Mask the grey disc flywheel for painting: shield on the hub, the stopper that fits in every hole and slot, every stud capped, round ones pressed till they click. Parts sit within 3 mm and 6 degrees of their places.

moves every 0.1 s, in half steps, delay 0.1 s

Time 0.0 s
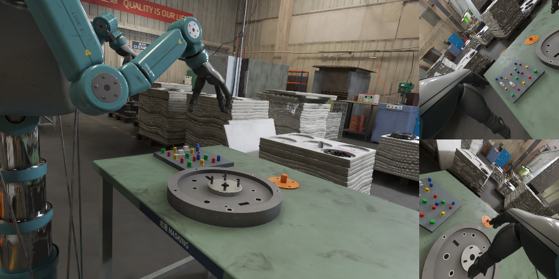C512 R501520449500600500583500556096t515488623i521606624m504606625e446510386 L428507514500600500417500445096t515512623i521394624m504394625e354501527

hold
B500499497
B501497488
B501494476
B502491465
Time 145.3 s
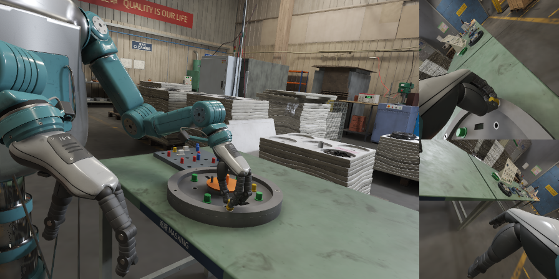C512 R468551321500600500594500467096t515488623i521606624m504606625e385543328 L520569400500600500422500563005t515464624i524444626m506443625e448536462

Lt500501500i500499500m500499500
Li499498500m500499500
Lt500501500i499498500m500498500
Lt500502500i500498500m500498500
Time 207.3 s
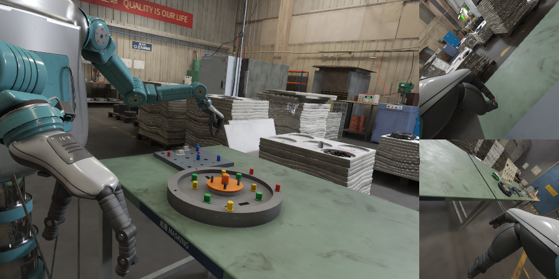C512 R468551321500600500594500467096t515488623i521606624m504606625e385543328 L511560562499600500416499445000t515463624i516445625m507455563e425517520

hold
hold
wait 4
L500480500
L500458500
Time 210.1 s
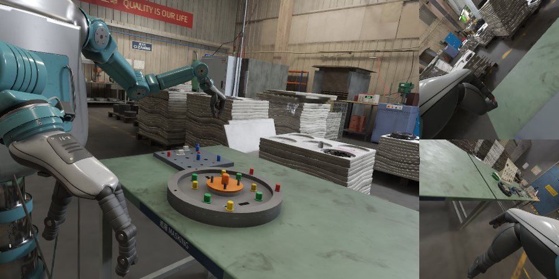C512 R468551321500600500594500467096t515488623i521606624m504606625e385543328 L512539559500600500416500446000t515461624i516443625m507455563e426512524

L504570433500506500500
L504572433500506500500
L502572435498506500500
L503566439498506500500
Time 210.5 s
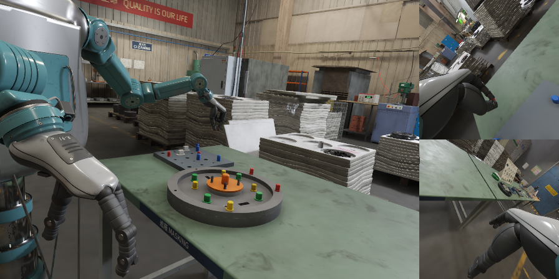C512 R468551321500600500594500467096t515488623i521606624m504606625e385543328 L513553546499600501414500449000t515462624i516444625m507455563e422520519

L502552449
L503538463500504500500
L501534482
L501534494
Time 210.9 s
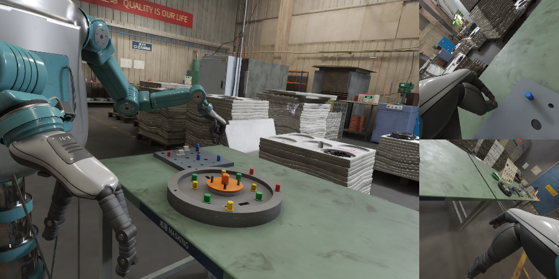C512 R468551321500600500594500467096t515488623i521606624m504606625e385543328 L513564535499600500412499452000t515462624i516444625m507455563e421526514

L500536500
L500534500
L500522500
hold
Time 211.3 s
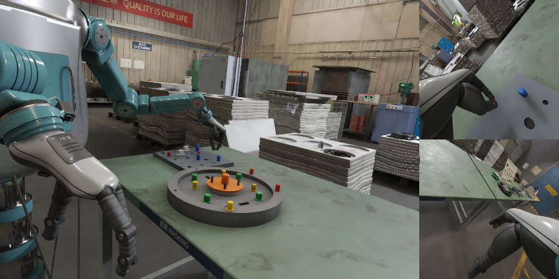C512 R468551321500600500594500467096t515488623i521606624m504606625e385543328 L513571535499600500412499453000t515462624i516444625m507455563e420528512

hold
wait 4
L498506500
L498514500
L500518500
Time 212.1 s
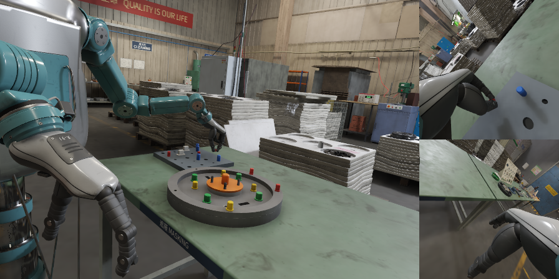C512 R468551321500600500594500467096t515488623i521606624m504606625e385543328 L513572535499600500412499453000t515462624i516444625m507455563e420528512

L500518500
L500518500
L500516500
L500510500
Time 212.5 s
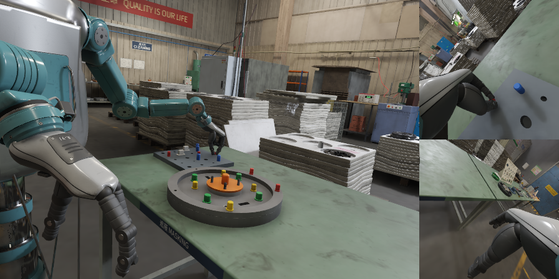C512 R468551321500600500594500467096t515488623i521606624m504606625e385543328 L513576535499600500412499453000t515462624i516444625m507455563e420529511

hold
hold
Lt501495499i501505499
Lt500501500i500501500
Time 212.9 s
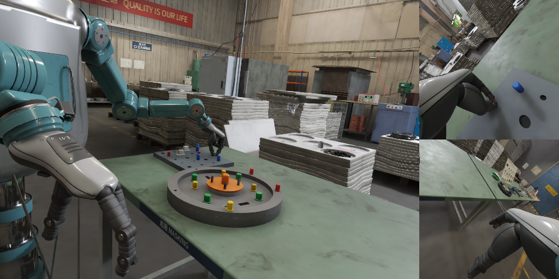C512 R468551321500600500594500467096t515488623i521606624m504606625e385543328 L513577535499600500412499453000t515462624i517444625m507455563e420529510

Li500499500
Lt500501500i500498500
Lt500501500i499497500
Lt500502500i499496500
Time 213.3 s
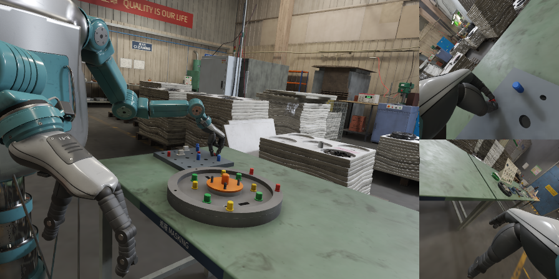C512 R468551321500600500594500467096t515488623i521606624m504606625e385543328 L513577535499600500412499453000t515464624i517443625m507455563e420529510

Lt500504500i499495500
hold
Li500496500
Lt500503499i500497500
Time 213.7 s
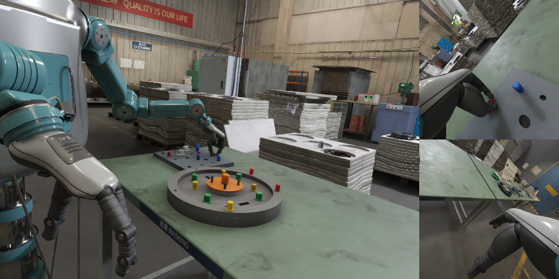C512 R468551321500600500594500467096t515488623i521606624m504606625e385543328 L513577535499600500412499453004t515466624i516440625m507455563e420529510

hold
L500498500
L500490500t500502501i499496501m500501512
L502480502t501497500i500501500m500501511
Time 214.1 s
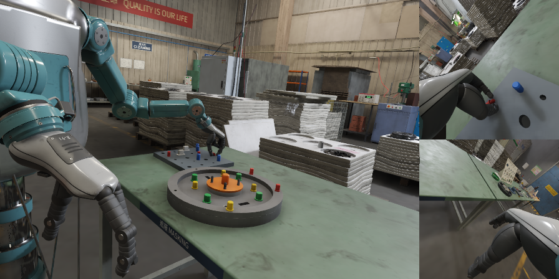C512 R468551321500600500594500467096t515488623i521606624m504606625e385543328 L513577535499600500412499453008t515469623i516437624m507455563e420529510

L500472502t501493499i500506499m500500506
L500470500t500500501i499500501m500500503
L500474498t500501500i500499500e498490510
Lt500498499i500502499m500500501e497492509
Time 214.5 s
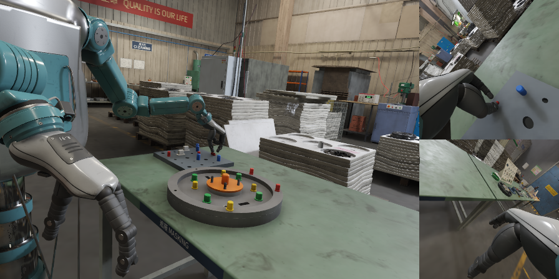C512 R468551321500600500594500467096t515488623i521606624m504606625e385543328 L513572535499600500412499453003t516465623i516439625m507456572e420528512

Lt500502500i500500501m500500501
Li500499501
hold
L500498500t500505501i500497500
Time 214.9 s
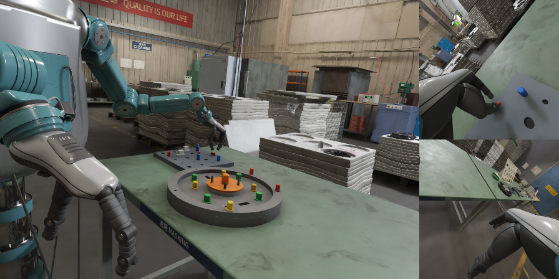C512 R468551321500600500594500467096t515488623i521606624m504606625e385543328 L513571535499600500412499453005t515467624i515437626m507457574e420527513

L500488500
L500478502498500498500
L497476507491498493500t500501500
L494480511482500491500
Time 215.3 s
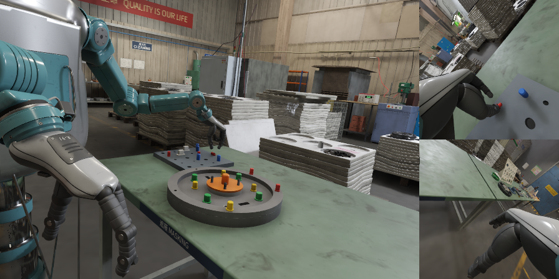C512 R468551321500600500594500467096t515488623i521606624m504606625e385543328 L513568535500600499412499453011t515472624i515435626m507457574e420527513

L492488515476500487500
L491494520474500486500
L489498520474500486500
L487500522476500485500
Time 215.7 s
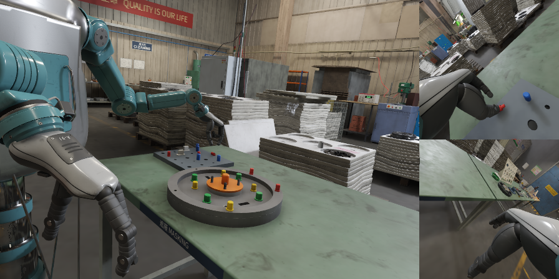C512 R468551321500600500594500467096t515488623i521606624m504606625e385543328 L512565537508598484412500452011t515472624i515435626m507457574e417527514

L489502522476500485500
L489506520474500486500
L491510518474500486500
L490514516474500486500
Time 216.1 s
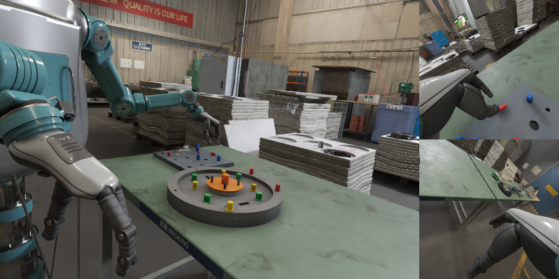C512 R468551321500600500594500467096t515488623i521606624m504606625e385543328 L510565541518592467412500452011t515472624i515435626m507457574e415527514

L492516513474500486500
L494518511474498486500
L495522509474498486500
L497524507476500487500
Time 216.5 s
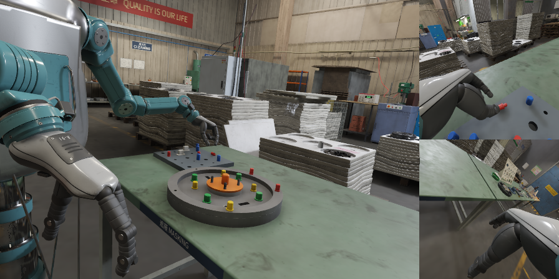C512 R468551321500600500594500467096t515488623i521606624m504606625e385543328 L509568543527582450412500452011t515472624i515435626m507457574e417528513

L499524504480500489500
L501522504487500492500
L500514500
L500506500
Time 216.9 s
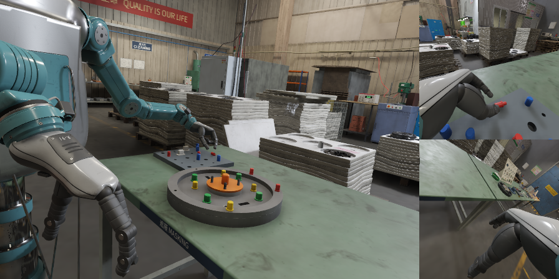C512 R468551321500600500594500467096t515488623i521606624m504606625e385543328 L508573544534571439412500452011t515472624i515435626m507457574e422527512

L500502500500500500500
hold
hold
hold
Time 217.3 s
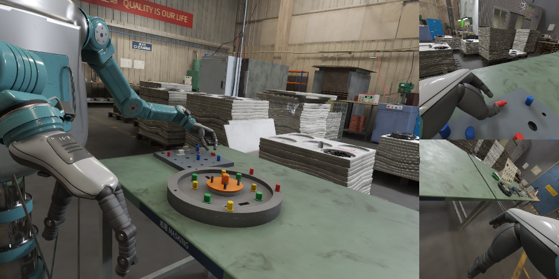C512 R468551321500600500594500467096t515488623i521606624m504606625e385543328 L508573544534571438412500452011t515472624i515435626m507457574e423527512

hold
L501506496500502500500
L505512491500504500500
L506514487500506500500
L506514489500506500500
L506514489500506500500
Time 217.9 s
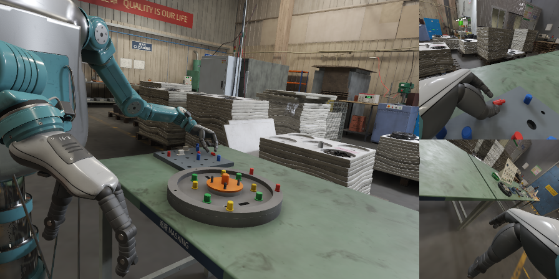C512 R468551321500600500594500467096t515488623i521606624m504606625e385543328 L509575542533571437411500454011t515472624i515435626m507457574e424527512

L506514489500506502500
L505510493
L502504498500502500500
hold
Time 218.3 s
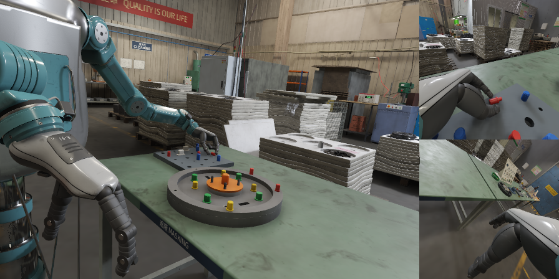C512 R468551321500600500594500467096t515488623i521606624m504606625e385543328 L510578540530571436409500458011t516472624i516435626m507457574e428526512

hold
Lt499498500i500503500
Lt499495500i500505500
Li500506500
Lt499495500i500506500
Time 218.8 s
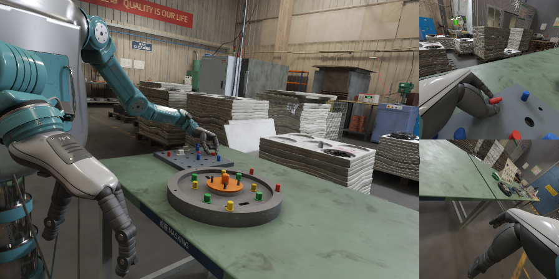C512 R468551321500600500594500467096t515488623i521606624m504606625e385543328 L510578540530571436409500458009t516470624i516437626m507457574e428526512

Lt499496500i500506500
Lt499496500i501507500
Lt499499500i500503499
Lt500495498i501506497m500500499
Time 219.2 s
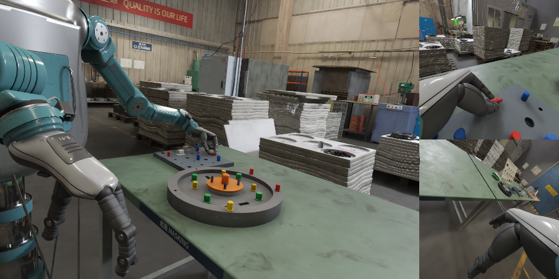C512 R468551321500600500594500467096t515488623i521606624m504606625e385543328 L510577540530571436409500458002t516467625i516442627m507457574e428526512

Lt500491497i502509496m500500497
Lt500489496i502511496
Lm500500497
Lm500500497
